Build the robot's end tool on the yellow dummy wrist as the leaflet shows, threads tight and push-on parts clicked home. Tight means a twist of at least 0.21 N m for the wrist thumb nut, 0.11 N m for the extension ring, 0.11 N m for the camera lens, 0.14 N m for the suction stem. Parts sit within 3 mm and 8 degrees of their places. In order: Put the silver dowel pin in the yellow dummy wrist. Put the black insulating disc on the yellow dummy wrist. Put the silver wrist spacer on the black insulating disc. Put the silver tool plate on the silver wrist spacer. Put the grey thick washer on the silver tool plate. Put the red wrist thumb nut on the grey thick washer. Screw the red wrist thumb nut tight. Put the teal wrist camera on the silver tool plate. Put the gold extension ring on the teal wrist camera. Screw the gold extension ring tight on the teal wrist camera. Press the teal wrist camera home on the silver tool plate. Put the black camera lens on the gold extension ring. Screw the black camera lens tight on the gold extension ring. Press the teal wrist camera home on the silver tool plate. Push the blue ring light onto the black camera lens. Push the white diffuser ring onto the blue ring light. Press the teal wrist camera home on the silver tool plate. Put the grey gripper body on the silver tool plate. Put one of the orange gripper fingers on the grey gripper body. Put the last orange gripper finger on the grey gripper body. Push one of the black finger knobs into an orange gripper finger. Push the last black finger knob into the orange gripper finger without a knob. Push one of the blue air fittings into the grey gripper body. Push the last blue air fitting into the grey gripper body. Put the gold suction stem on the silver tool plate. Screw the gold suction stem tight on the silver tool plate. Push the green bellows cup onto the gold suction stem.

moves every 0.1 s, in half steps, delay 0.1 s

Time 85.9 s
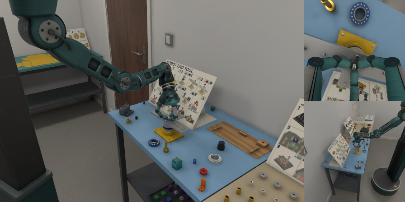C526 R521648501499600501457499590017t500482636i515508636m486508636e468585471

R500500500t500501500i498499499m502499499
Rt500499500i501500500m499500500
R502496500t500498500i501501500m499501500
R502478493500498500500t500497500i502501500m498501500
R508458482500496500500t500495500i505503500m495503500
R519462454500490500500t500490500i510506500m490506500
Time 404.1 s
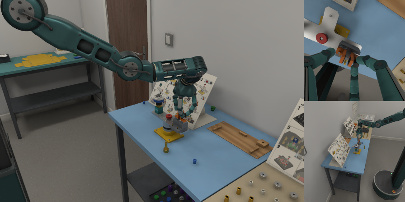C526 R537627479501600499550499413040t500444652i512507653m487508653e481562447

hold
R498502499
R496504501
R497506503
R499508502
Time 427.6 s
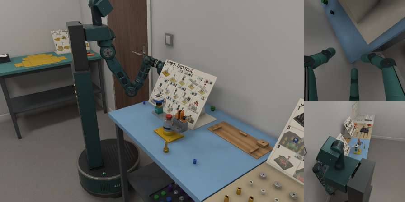C526 R534653635551577462438564545054t500444652i521512652m479512652e459676659

R500500500
Rm501499500
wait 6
R515502488502500501500
R533506475
R539506467503498503500
R539504467503498503500
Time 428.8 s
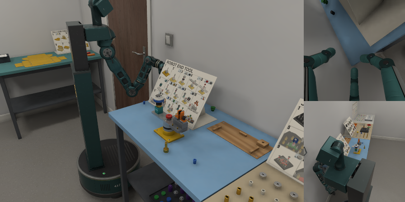C526 R539654631551578463437563546052t500444652i520512652m479512653e463675656

R537502466503500503500
R535500466503500503500
R532498465503498503500
R532498463503498503500
R531498461503498503500
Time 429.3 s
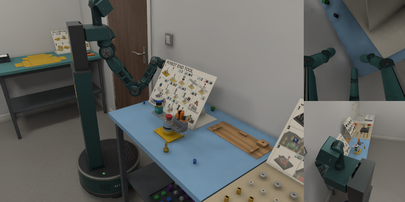C526 R548654622548581466434559547052t500444652i520512652m479512653e470670650

R532498463503498503500
R532498463502498501500
R531502461500498502500
R529504462500498500500
R527506460
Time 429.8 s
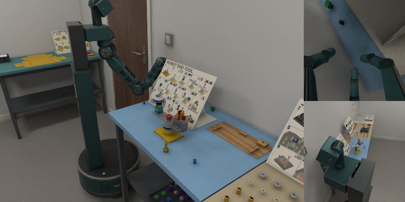C526 R557654612546583468432556547052t500444652i520512652m479512653e476666644

R523508459497500497500
R521510460497500495500
R521510460497500495500
R522510457496502493500
R525510459497502495500
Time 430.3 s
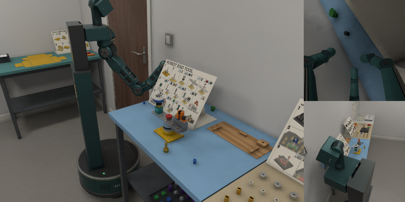C526 R563657600549581467434559546052t500444652i520512652m479512653e476665639

R525508459497502495500
R525506461497502495500
R527506460497502495500
R529506462
R527504462497502497500
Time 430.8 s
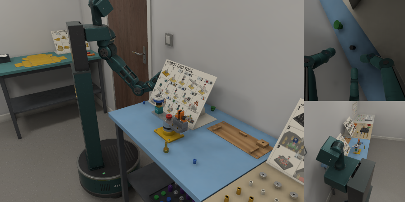C526 R571659589551578463437563545052t500444652i520512652m479512653e479662634

R528504464497502495500
R527504468
R516502481
hold
R500500500
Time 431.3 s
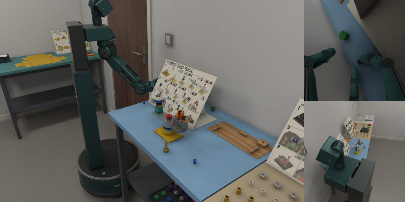C526 R577660582553576462439565545052t500444652i520512652m479512653e481659631

hold
R500502500
R502514500498500499500
R506524499
R506526499
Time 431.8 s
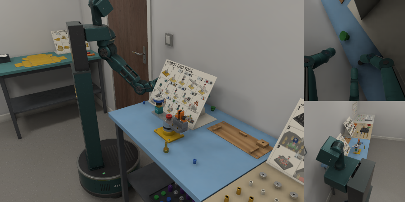C526 R577662581553575461439566544052t500444652i520512652m479512653e480660632

R504522499
R500514500
hold
hold
Ri496497501m504497501
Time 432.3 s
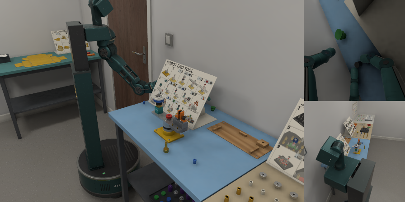C526 R578665581553575461440566544052t500444652i520512652m480511653e480660632

hold
Ri496497501
Ri494497499m502499500
Rm502499500
Rm502499500
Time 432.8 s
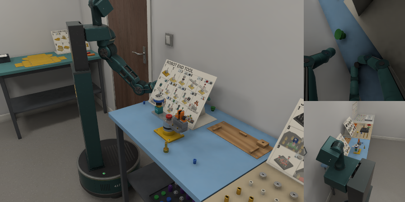C526 R578665581553575461439566544043t500444652i514508653m484509653e480660632

Ri498499500m502499500
Ri497499500m502499500
Ri497498500
Ri496497499
Ri495497498
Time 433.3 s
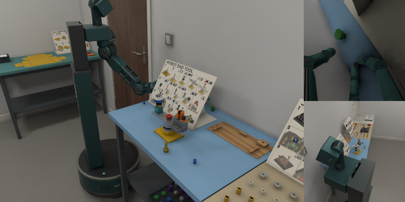C526 R578665581553575461439566544042t500444652i512507653m485509654e480660632

Ri496498497
Ri498499498
R500488502
R497476503
R488472509i501500500
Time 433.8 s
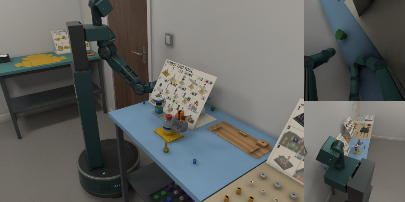C526 R578663581553575461439566544042t500444652i512507652m485509654e480660632

R480474518500498502500
R476482527503498503500
R471490532503500503500i499499500
R470496537503500503500i497498500m503498500
R473494538503498503500i496498499
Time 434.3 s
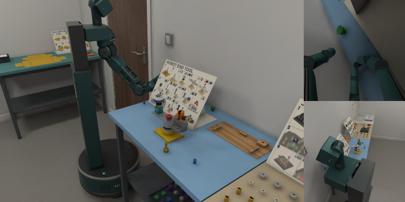C526 R571659589552577463438564545042t500444652i513508653m485509654e478663635

R474494537503498505500
R474492537
R475492539503498505500
R477492541503498505500
R479490540503498505500
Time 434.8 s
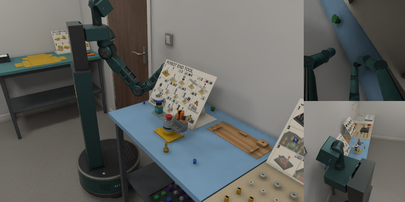C526 R564657600550580466435560545042t500444652i512507653m485509655e476665639

R479490540503498505500
R477490539503500505500
R477492541503500505500
R477494539
R474494537
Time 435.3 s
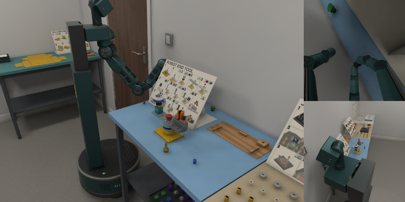C526 R557654612547582468432557546042t500444652i512507653m485509655e475666644

R471496538500502500500
R470498537498502499500
R470500537497502497500
R470500537497502497500
R468502537497502497500
